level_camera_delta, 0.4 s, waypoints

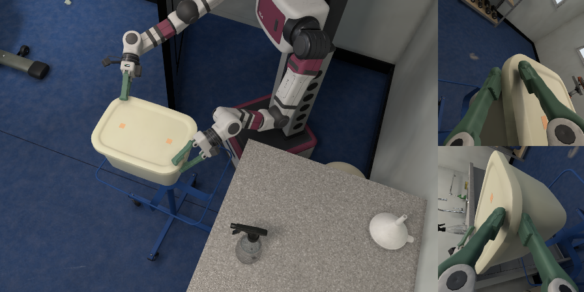R -286 1256 910, -10 36 -93, -4 93 37, 18. L -80 1255 648, -77 29 -57, -46 -87 18, 24. Camera 2144, 3 87 50, 100 -4 0

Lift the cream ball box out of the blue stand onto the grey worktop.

R501398499500500501482 L500398502500500500476
